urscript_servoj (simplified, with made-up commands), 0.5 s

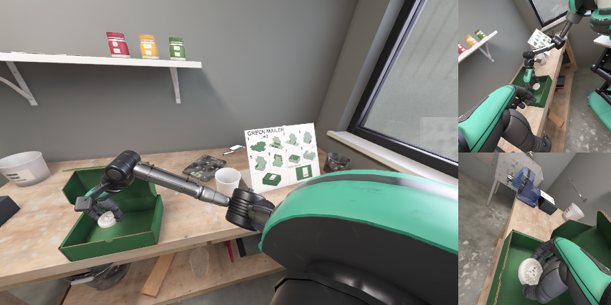R joints 47 23 -39 95 42 -78 6, 552 -55 108, 1 0 -100, 81 58 1, 48, tips 15 13 125, 21 76 126, 4 76 126, -12 69 122, -27 88 110. L joints 84 57 -50 72 119 -104 -55, 478 298 332, -7 -14 -99, -10 99 -14, 76, tips 15 -1 125, 21 -92 126, 4 -92 125, -13 -93 122, -28 -94 108. Torso joints 324. Base. Head -48 28. Camera 85 -68 526, 57 -65 -50, -74 -67 4
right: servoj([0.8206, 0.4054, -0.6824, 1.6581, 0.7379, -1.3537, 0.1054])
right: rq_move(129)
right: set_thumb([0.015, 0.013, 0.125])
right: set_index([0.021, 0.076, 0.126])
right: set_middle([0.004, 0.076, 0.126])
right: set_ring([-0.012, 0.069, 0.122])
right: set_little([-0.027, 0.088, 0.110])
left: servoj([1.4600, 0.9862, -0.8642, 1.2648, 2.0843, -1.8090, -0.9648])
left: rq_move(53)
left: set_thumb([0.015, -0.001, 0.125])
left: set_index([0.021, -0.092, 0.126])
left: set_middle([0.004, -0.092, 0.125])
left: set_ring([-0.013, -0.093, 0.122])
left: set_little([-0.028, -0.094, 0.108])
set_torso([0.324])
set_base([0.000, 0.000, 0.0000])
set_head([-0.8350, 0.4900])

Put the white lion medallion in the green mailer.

right: servoj([0.7350, 0.4049, -0.7133, 1.6111, 0.6893, -1.2326, 0.0806])
right: rq_move(168)
right: set_thumb([0.016, 0.034, 0.122])
right: set_index([0.020, 0.064, 0.123])
right: set_middle([0.004, 0.068, 0.124])
right: set_little([-0.028, 0.089, 0.110])
left: servoj([1.4599, 0.9867, -0.8640, 1.2658, 2.0845, -1.8089, -0.9645])
left: set_little([-0.028, -0.093, 0.108])
set_base([0.000, 0.000, 0.0001])
